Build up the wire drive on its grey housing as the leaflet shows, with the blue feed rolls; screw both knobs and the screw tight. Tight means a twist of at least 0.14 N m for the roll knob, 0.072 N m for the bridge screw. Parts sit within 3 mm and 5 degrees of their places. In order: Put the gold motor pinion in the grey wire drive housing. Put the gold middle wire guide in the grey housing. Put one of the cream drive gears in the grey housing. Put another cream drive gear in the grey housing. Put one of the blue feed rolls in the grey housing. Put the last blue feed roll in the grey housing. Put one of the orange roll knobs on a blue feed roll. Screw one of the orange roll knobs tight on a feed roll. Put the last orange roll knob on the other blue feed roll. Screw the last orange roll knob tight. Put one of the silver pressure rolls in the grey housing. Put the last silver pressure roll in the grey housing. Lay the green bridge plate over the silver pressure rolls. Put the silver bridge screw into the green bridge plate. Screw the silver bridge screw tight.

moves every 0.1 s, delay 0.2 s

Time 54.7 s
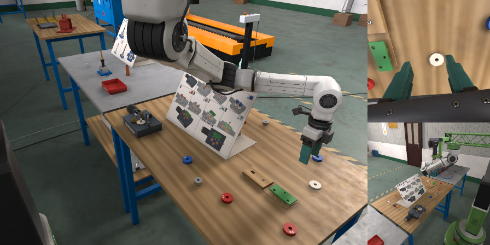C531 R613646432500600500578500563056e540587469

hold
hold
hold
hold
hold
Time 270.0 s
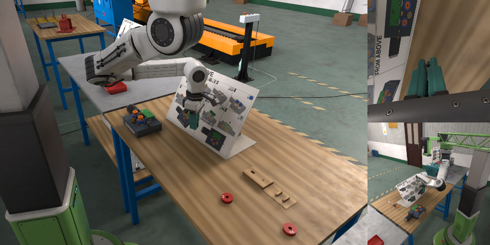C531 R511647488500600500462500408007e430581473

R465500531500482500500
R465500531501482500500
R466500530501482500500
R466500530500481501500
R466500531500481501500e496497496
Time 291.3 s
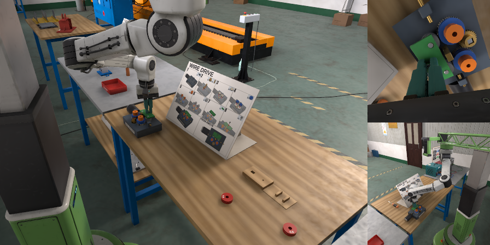C531 R462655532500600501400500495008e419564469

R500500499500553500500
R500500499500552500500e500489506
R500500499500552500500
R500500499499553500500
R500500499499553501500
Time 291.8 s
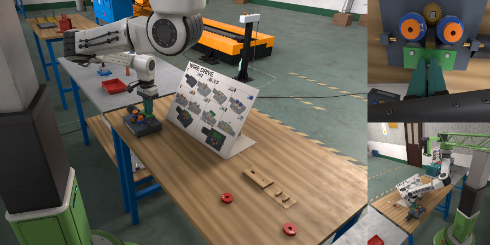C531 R462655532501600500440500580008e419559472

R500500499500552500500e501491505
R500500500500552500500
R500500500500553500500
R500500499499553500500
R500500499499552500500
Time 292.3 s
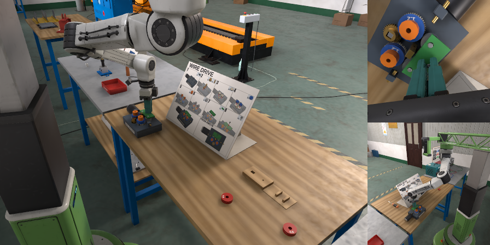C531 R462655532500600500532500595008e420555474

R500500500500552500500e502493506
R500500500500553500500
R500500500500553500500
R500500500500551500500
R500500500500542500500
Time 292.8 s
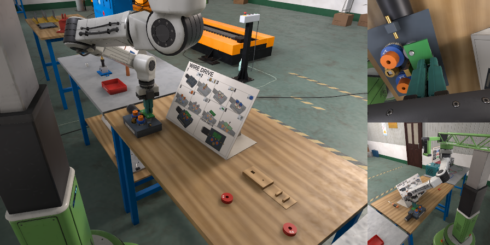C531 R462655532500600500596500527008e420552476

R500500500500532500500
R500500500500518500500e501496503
hold
hold
hold
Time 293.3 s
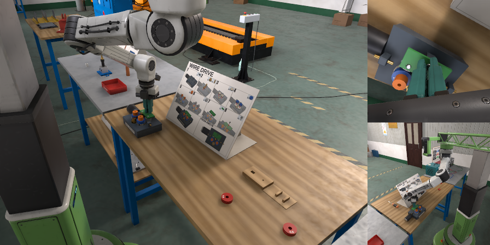C531 R462655532500600500595500469008e420551477

R500500500500500500515
R500500500500500500506
hold
hold
hold
hold
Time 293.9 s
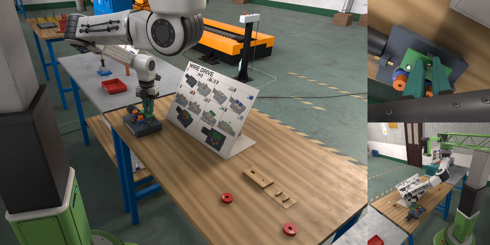C531 R462655532500600500595500469014e420551477

R500499499500493500500
R500499499500480500500
R500500500500466500500
R500500500500455500500
R500500500500450500500e500503499
R500500500500448500500
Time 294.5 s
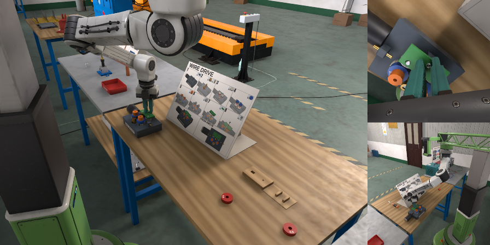C531 R462655532500600500600500505014e420553476

R499500500500448501500
R499500500500448501500
R500499500501448500500e499504497
R500499500501448500500
R500500500500448500500
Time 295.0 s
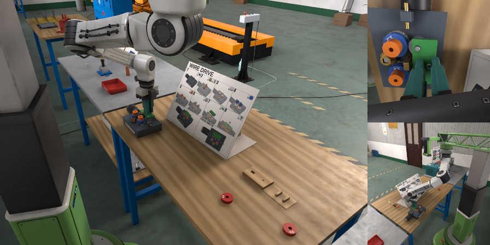C531 R462655532500600500553500585014e419555474

R501500500500448500500e500506497
R500500500500448500500
R500500499500448500500
R500500499500447500500e500507497
R500499500500447501500
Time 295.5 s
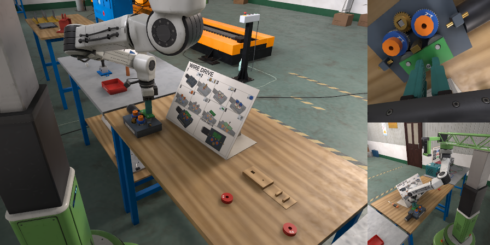C531 R462655532500600500461500592014e419559472

R500499500500448501500
R501500500501448500500
R500500500501448500500e500509495
R499500500500448500500
R500500500500448500500
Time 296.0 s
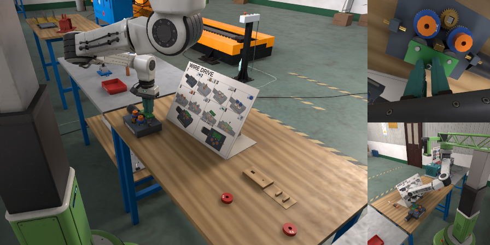C531 R462655532500600500402500520014e419563470

R500500500500448500500e501510495
R501500500500448500500
R500500500500448500500
R500500500501448500500e501510493
R500500500501448501500
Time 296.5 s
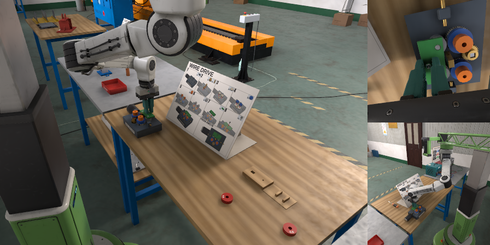C531 R462655532500600500428500431014e420570466

R500500500500448500500
R500500499500448500500
R500499500500448500500e503513493
R501499500501448500500
R500500500501453501500
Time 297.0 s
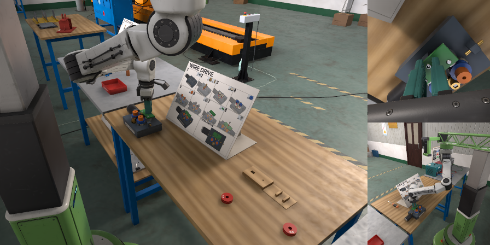C531 R462655532500600500516500401014e421577463

R500500500500462500500e504510496
R500500500500475500500
R500500500500489500500
hold
hold
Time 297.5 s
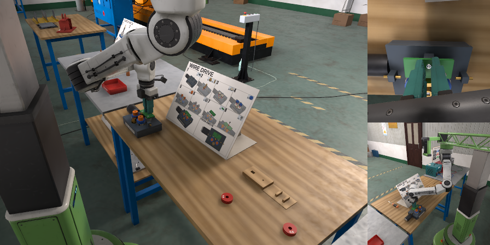C531 R462655532500600500574500433014e423582461

R500499500500500500486
hold
hold
hold
R500500499
hold
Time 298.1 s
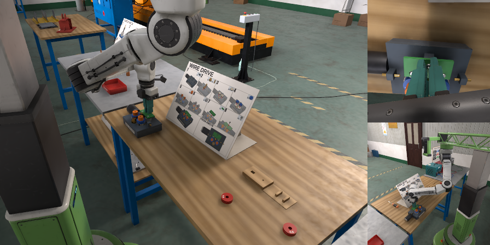C531 R462655532500600500575500434008e423581461

hold
hold
R500500499500514500500
R500500499500529500500
R500500499499541500500e495486507
R500500499499548500500
